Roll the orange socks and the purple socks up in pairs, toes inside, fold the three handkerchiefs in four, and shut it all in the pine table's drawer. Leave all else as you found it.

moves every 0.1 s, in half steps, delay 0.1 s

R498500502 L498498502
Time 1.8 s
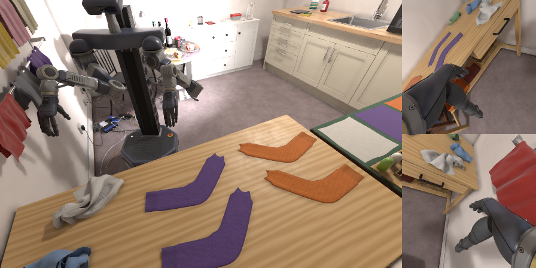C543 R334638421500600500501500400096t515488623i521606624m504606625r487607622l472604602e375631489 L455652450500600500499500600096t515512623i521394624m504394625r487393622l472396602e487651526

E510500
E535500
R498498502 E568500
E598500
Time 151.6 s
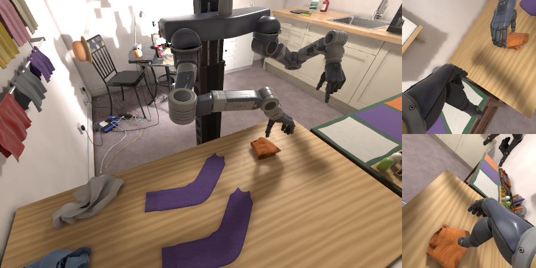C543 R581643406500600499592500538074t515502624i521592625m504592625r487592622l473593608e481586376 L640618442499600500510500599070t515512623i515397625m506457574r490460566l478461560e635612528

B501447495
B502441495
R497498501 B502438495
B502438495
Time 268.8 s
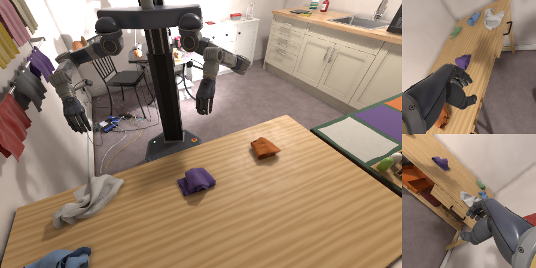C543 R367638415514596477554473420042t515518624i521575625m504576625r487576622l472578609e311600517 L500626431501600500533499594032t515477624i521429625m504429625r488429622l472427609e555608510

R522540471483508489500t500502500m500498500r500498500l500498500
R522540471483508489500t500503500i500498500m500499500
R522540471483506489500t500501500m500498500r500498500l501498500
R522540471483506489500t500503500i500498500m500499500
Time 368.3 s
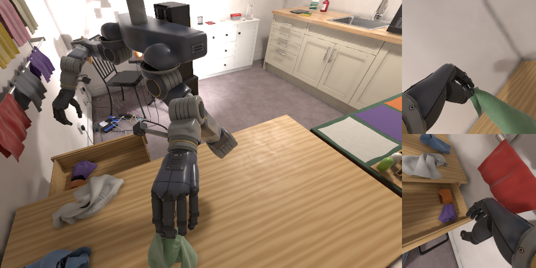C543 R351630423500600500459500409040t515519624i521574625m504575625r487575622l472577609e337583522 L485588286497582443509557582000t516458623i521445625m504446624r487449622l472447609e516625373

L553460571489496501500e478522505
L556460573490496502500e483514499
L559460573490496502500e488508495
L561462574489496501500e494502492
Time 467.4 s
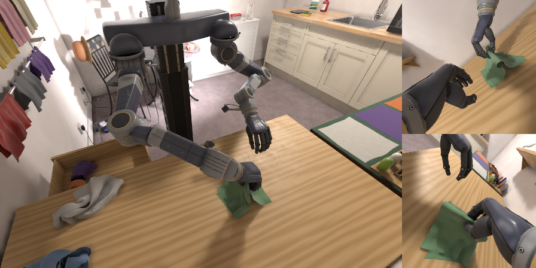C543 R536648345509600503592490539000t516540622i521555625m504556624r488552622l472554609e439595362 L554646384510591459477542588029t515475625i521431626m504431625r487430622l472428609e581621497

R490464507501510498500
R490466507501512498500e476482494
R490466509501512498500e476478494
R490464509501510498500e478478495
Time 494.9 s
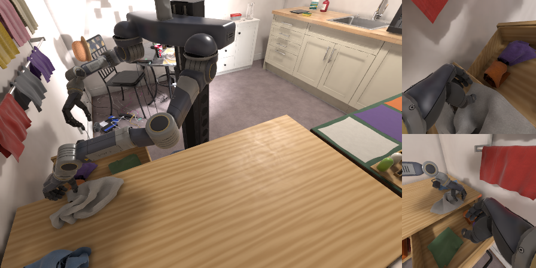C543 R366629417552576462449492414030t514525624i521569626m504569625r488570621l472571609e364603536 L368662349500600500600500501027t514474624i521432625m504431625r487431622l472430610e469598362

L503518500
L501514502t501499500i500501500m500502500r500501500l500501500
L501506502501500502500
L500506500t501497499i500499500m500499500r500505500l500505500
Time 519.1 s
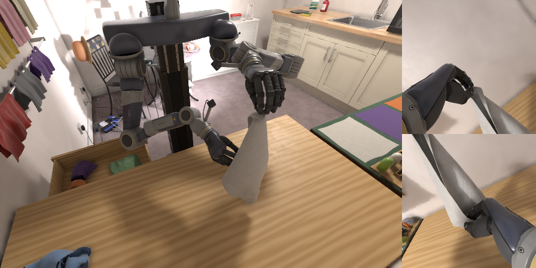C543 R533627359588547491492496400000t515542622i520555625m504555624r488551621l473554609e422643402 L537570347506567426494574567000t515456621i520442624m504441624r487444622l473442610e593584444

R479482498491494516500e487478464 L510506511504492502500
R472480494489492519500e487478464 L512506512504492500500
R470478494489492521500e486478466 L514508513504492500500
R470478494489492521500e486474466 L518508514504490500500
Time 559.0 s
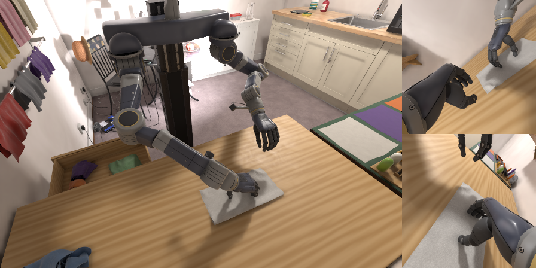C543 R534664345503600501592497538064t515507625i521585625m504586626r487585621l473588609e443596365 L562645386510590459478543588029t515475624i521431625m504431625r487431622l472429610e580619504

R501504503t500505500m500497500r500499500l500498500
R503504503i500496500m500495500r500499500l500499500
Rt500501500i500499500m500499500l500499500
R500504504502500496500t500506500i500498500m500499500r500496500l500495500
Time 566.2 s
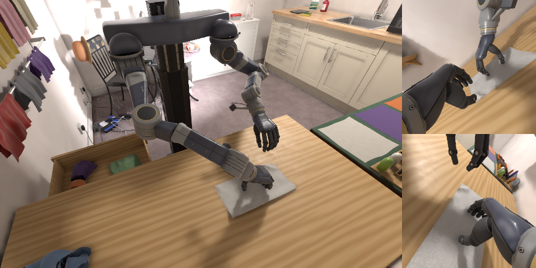C543 R548663351501600500592499538065t515507625i521587626m504586625r487587622l473589609e456594368 L562645386510591459478543588029t515475624i521431625m504431625r487431622l472429610e580619504

R497512501t500502500i500499500m500499500r500498500l500499500
R497506501t500503500i499500500
R499502502t500502500m500497500l500497500
R501502503i500501500m500499500r500496500l500496500
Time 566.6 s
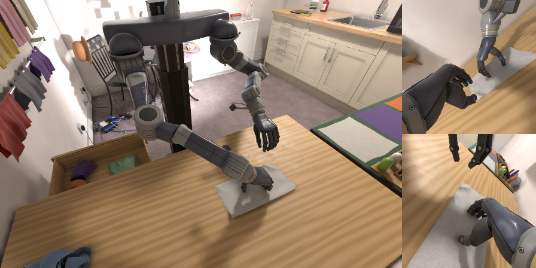C543 R548665352501600500592499538064t515507625i521587626m504586625r487586622l473588609e456595369 L562645386510590459478543588029t515475624i521431625m504431625r487431622l472429610e580619504

R501502503t500506500i500498500m500499500l500496500
R501502503t501511500i500496500m500498500
R501502503t501513500i500495500r500498500
R501502503t501512499i500495499m500496499r500497500l500498500
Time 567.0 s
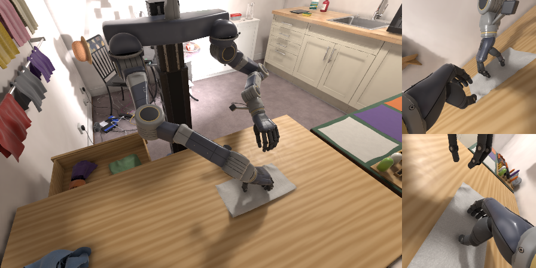C543 R549665352501600500592499538060t515510625i521585626m504584625r487583622l473584609e457595369 L562645386510591459478543588029t515475624i521431625m504431625r487431622l472429610e580619504

R500502504t500510499i500494500m500495500r500495500l500496500
R500502504501500498500t500509499i500494500m500494500r500494500l500494500
R500502504t500508499i500494500m500494500r500494500l500494500
R501502503t500507499i500494499m500494499r500494500l500494500
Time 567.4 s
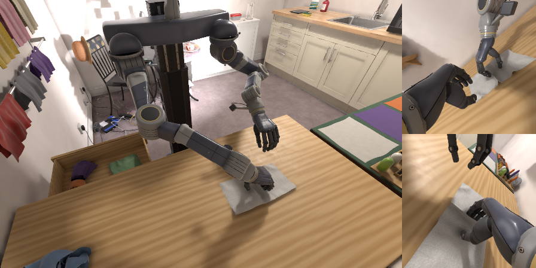C543 R549665352501600500592499538043t515521624i521579626m504579625r487578622l473580609e458595370 L562646386510591459478542588029t515475624i521431625m504431625r487431622l472429610e580619504

R501502503r500495500l500495500
R501500503501500498500t500501500m500497500r500495500l500496500
R500500504t500499500l500497500
R500500504t500498501r500499500l500499500
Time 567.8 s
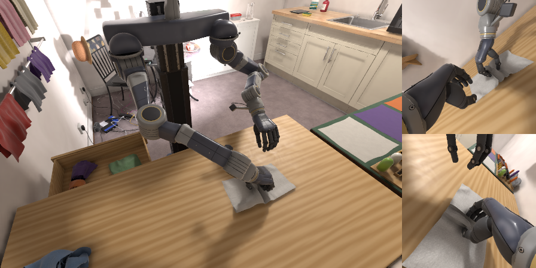C543 R550665352502600500592498538031t515526623i521573625m504573624r487571622l473573609e458596370 L562645386510591459478543588029t515475624i521431625m504431625r487431622l472429610e580619504

R501500503t500496501i500500501m500501501r500503500l500502500
Rt500495501i500501501r500505500l500504500
Rt500495501l500504500
Rt500495501m500501500
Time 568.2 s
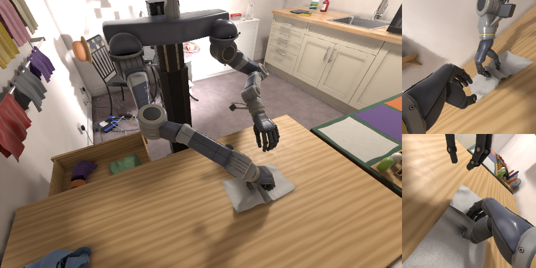C543 R551665353502600501592498538035t515523624i521573625m504573625r487572622l473574609e459596370 L562645386510590459478543588029t515475624i521431625m504431625r487431622l472429610e580619504

Rt500495501
hold
Rt500496501
Rt500496500
Rt500499500i500498500m500499500r500496500l500496500
R497502501m500498500r500498500l500499500
R499502502i500499500m500499500r500496500l500497500
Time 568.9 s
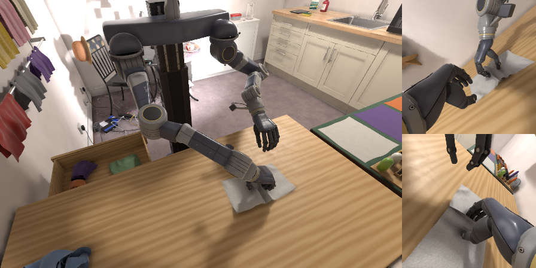C543 R551665353502600501592498538038t515520624i521573626m504574625r487574622l473575609e459596370 L562645386510591459478543588029t515475624i521431625m504431625r487431622l472429610e580619504

Rt500505499i500497499m500499499r500495500l500496500
R500502504501500498500t500510498i500495499m500498499l500495500
Rt501513498i500494499m500497499
R501502503
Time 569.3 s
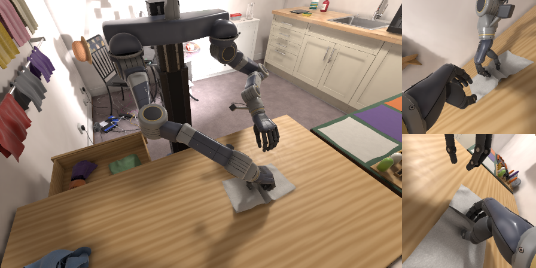C543 R551665353502600501592498538032t515523624i521570625m504572625r487568622l472570609e459596370 L562645386510591459478543588029t515475624i521431625m504431625r487431622l472429610e580619504

R501500503t501506499i500496499m500497500r500498500l500498500
R500500504t500504499i500497499m500497500r500497500l500497500
R500500504t500504499i500497499r500497500
R501500503t500503500i500497500m500498500l500498500
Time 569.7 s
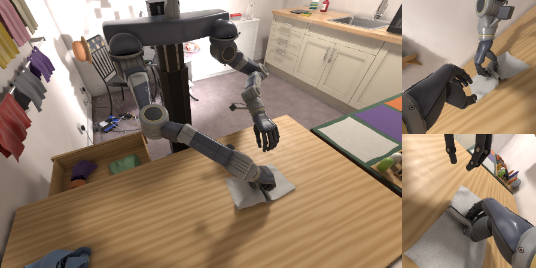C543 R552665353502600501592497538019t516533622i520565624m504568624r487566622l472568609e460596371 L562646386510591459478543588029t515475624i521431625m504431625r487431622l472429610e580619504

R501498503501500498500r500498500
R501498503t500502500i500498500m500499500l500498500
R501500503t500503500i500497500m500498500r500498500l500497500
R501500503r500498500
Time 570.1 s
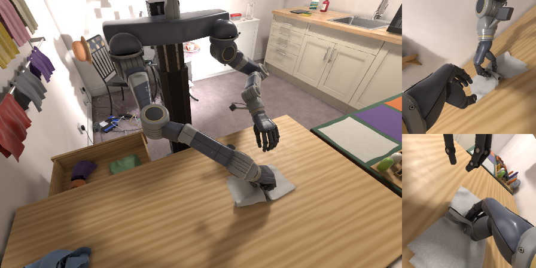C543 R553665354503600501592497538014t516535622i520562624m504566624r487563622l472565609e461596371 L562645386510591459478543588029t515475624i521431625m504431625r487431622l472429610e580619504

R501500503t500503499m500498500r500498500l500498500
R501500503t500504499i500497499m500497500r500497500l500498500
R501500503
R500498504
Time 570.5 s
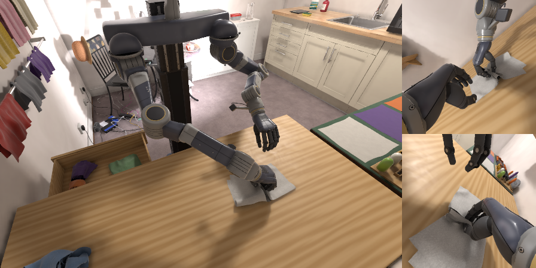C543 R554665354503600501592497538010t516537622i520560624m504563624r487561622l472562609e461596372 L562645386510591459478543588029t515475624i521431625m504431625r487431622l472429610e580619504

R500498504501500498500t500503499i500498500l500499500
R501500503i500497500m500499500r500499500
R501500503t500503499l500499500
R501498503m500499500r500498500
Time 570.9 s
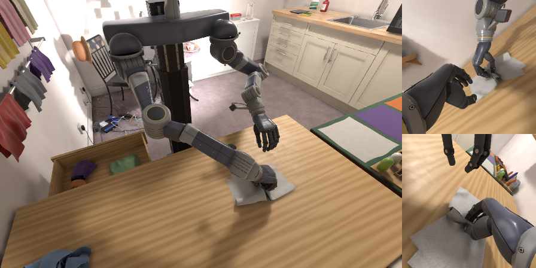C543 R554665354504600502592496538007t516538622i521559624m504562624r487559622l472561609e462597372 L562646386510591459478542588029t515475624i521431625m504431625r487431622l472429610e580619504

R501500503t500504499m500499500l500499500
R501500503i500498499
Rm500499500l500499500
Ri500497499
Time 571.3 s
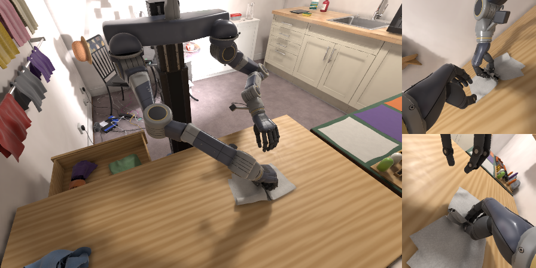C543 R555665355504600502592496538006t516538622i521558624m504561624r487558622l472560609e463597373 L562645386510591459478543588029t515475624i521431625m504431625r487431622l472429610e580619504

hold
Ri500497500
Rt500504499m500499500r500499500l500499500
hold
Ri500497499
Rt500505499m500499500r500498499
R496498500
R496488500l500499500
R494480499t500505499i500496499m500498500
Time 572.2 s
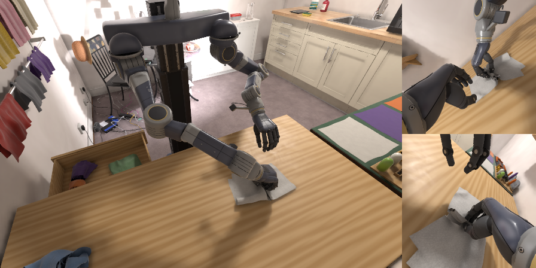C543 R555665355504600502592496538005t516539622i521558625m504560624r487556622l472558609e463597372 L562645386510591459478543588029t515475624i521431625m504431625r487431622l472429610e580619504

R494476499e491482492
R494474499t500505499r500499500
R494474499i500495499l500499500
R492474499t500505498m500498499r500498500l500498500
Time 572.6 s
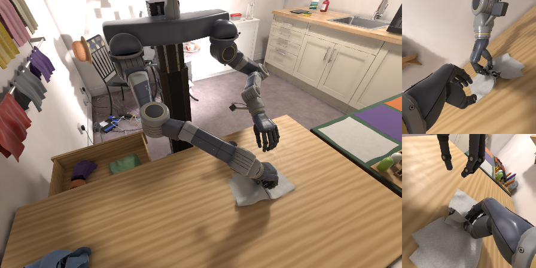C543 R555661354504600502592496538003t516540623i521558625m504558625r487555621l472557609e461594370 L562646386510591459478542588029t515475624i521431625m504431625r487431622l472429610e580620504

R494474499i500494498
R494476499t500506498
R493476501
R494478499m500498500
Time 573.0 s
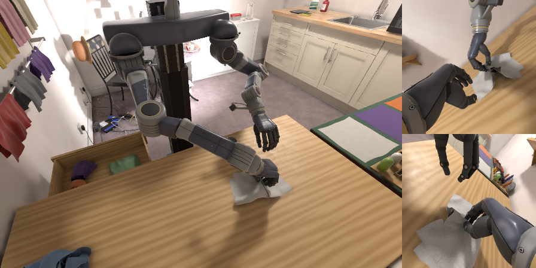C543 R554655354504600502592496538002t516540623i521557625m504558624r487554621l472556609e459591369 L562645386510591459478543588029t515475624i521431625m504431625r487431622l472429610e580620504

R496486500
hold
Rr500499500l501499500
hold
R495496502
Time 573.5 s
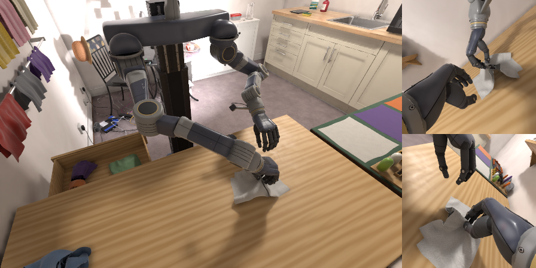C543 R553653354504600502592496538002t516540623i521557625m504557625r487553621l472555609e458590368 L562646386510591459478542588029t515475624i521431625m504431625r487431622l472429610e580620504

R488482502501502498500
R483468499502504496500
R480464500502506496500
R480464500501506498500e471478487
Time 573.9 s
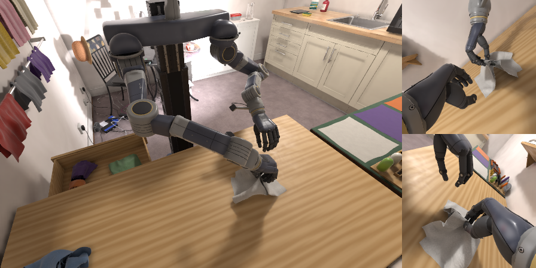C543 R551648353505600502593494536002t516540623i521557625m504557625r487553621l473555609e454589366 L562646386510591459478543588029t515475624i521431625m504431625r487431622l472429610e580620504

R480464500501506498500e472476488
R480464500501506498500e474478489
R480464502501504498500e474480491
R480464500501504498500
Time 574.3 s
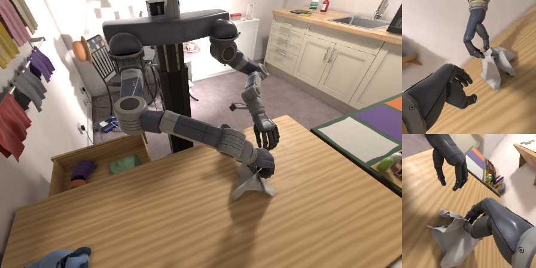C543 R547641353507600502594493532002t516540623i521557625m504557625r487553621l473555609e447584364 L562646386510591459478542588029t515475624i521431625m504431625r487431622l472429610e580619504

R480464500501506498500
R480464500501506498500
R480464500501506498500
R480464500502506496500
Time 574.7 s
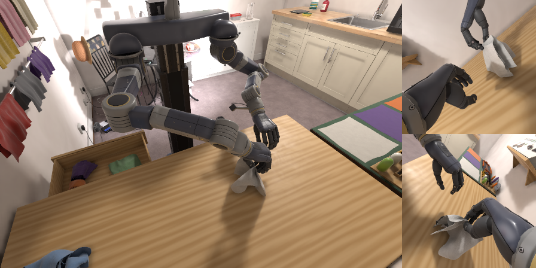C543 R543633353508600502596491528002t516540623i521557625m504557625r487553621l473555609e441579362 L562645386510591459478543588029t515475624i521431625m504431625r487431622l472429610e580619504

R480464500
R480468500501504498500e477480497
R488480502e489484500
hold
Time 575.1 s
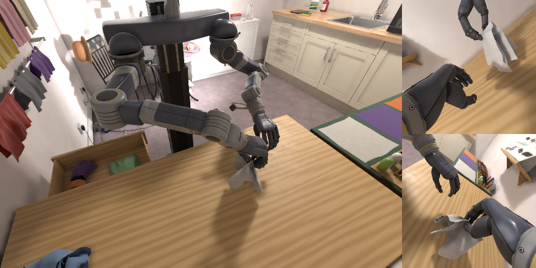C543 R540626353510599503596489525002t516540623i521557625m504557625r487553621l473555609e435575361 L562645386510591459478542588029t515475624i521431625m504431625r487431622l472429610e579619504

hold
hold
hold
hold
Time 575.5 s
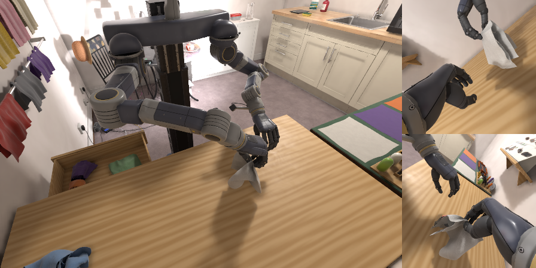C543 R540626353510599503596489525002t516540623i521557625m504557625r487553621l473555609e435575361 L562646386510591459478542588029t515475624i521431625m504431625r487431622l472429610e580620504

hold
hold
hold
hold
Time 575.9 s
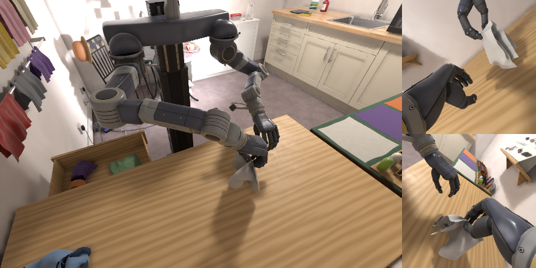C543 R540626353510599503596489525002t516540623i521557625m504557625r487553621l473555609e435575361 L562645386510591459478543588029t515475624i521431625m504431625r487431622l472429610e580620504

hold
hold
hold
hold
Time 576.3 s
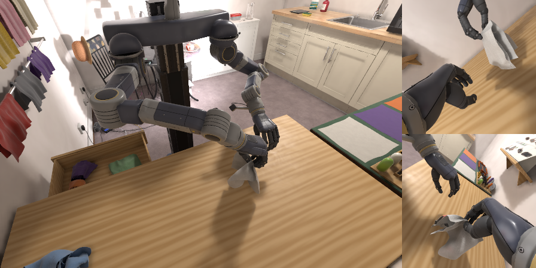C543 R540626353510599503596489525002t516540623i521557625m504557625r487553621l473555609e435575361 L562645386510591459478542588029t515475624i521431625m504431625r487431622l472429610e580620504

hold
hold
hold
hold
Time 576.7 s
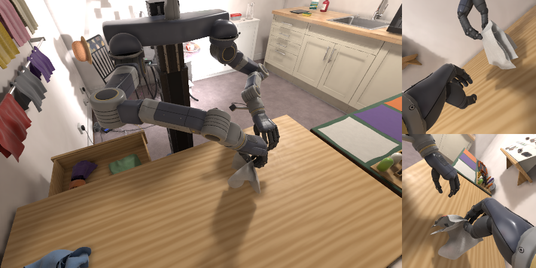C543 R540626353510599503596489525002t516540623i521557625m504557625r487553621l473555609e435575361 L562645386510591459478542588029t515475624i521431625m504431625r487431622l472429610e580620504

R474502500
R449506497499498502500
R433508495498496504500e444500500
R425508496499496502500e444500500
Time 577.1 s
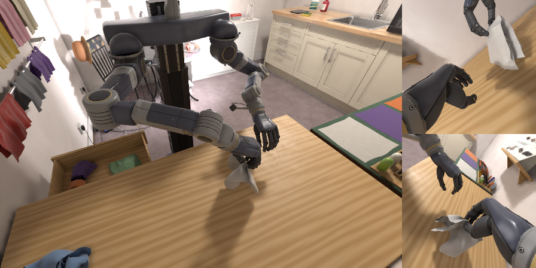C543 R533627353509600503596490526002t516540623i521557625m504557625r487553621l473555609e430575361 L562646386510591459478542588029t515475624i521431625m504431625r487431622l472429610e580620504

R424508495499496502500e436504503
R424510495499496502500e437506505
R430510496498496504500
R440512498500496504500
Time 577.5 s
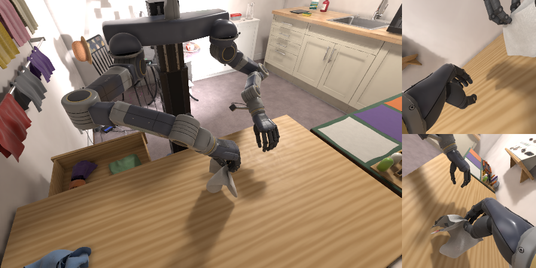C543 R516629351508600502596492528002t516540623i521557625m504557625r487553621l473555609e416575362 L562645386510591459478543588029t515475624i521431625m504431625r487431622l472429610e580619504

R457512499501496503500
R471514501499496502500
R490516502
R508518501
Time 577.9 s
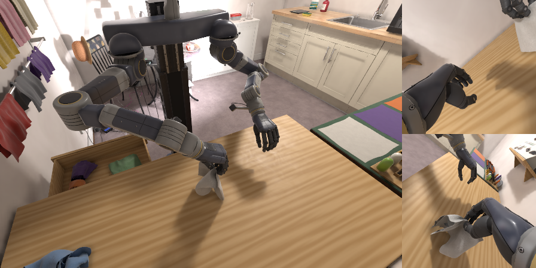C543 R508632351506600501595494531002t516540623i521557625m504557625r487553621l473555609e408578363 L562645386510591459478542588029t515475624i521431625m504431625r487431622l472429610e580619504

R523522501
R530524502499500502500e531506494
R535526504e543506492
R539526506500500500500e542512494
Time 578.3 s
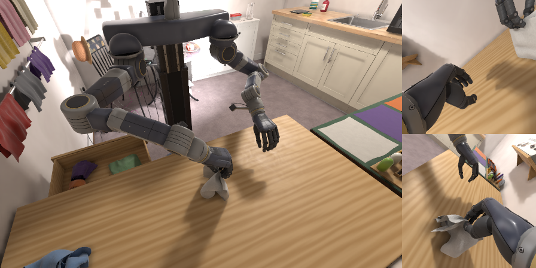C543 R513638351505600501595495531002t516540623i521557625m504557625r487553621l473555609e413580362 L562646386510591459478542588029t515475624i521431625m504431625r487431622l472429610e580620504

R537526505
R534526502
R532524503
R529524504
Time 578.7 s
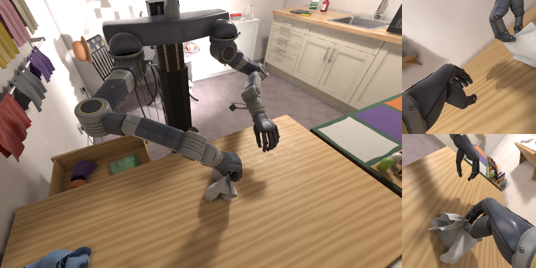C543 R522644352505600502595495531002t516540623i521557625m504557625r487553621l473555609e421583361 L562645386510591459478542588029t515475624i521431625m504431625r487431622l472429610e579619504

R527522503
R527522503
R528522501
R527522503e534506502
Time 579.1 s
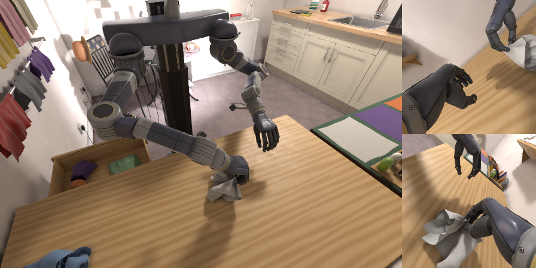C543 R528649352505600502595495531002t516540623i521557625m504557625r487553621l473555609e428587361 L562645386510591459478543588029t515475624i521431625m504431625r487431622l472429610e580619504

R526520505e532508503
R525518502e528514506
R521518502e528516506
R519518502e524510506
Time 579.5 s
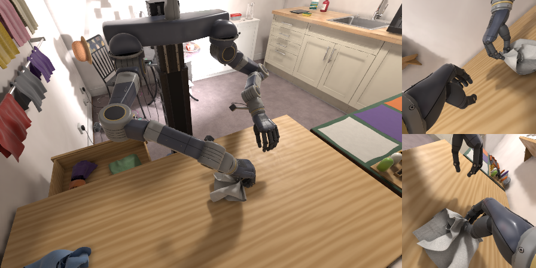C543 R535654352505600502595495531002t516540623i521557625m504557625r487553621l473555609e435589362 L562645386510591459478543588029t515475624i521431625m504431625r487431622l472429610e580620504

R518520503e524512506
R516518503
R514516502
R513514501
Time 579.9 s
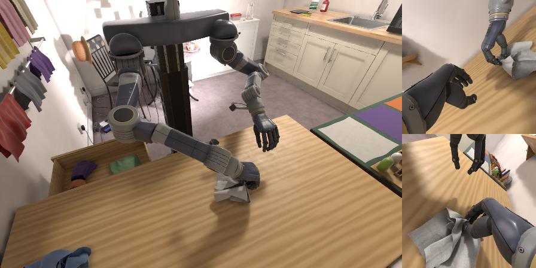C543 R539658352505600502595495531002t516540623i521557625m504557625r487553621l473555609e440592363 L562646386510591459478542588029t515475624i521431625m504431625r487431622l472429610e580620504

R512514503
R510512502
hold
R499500502
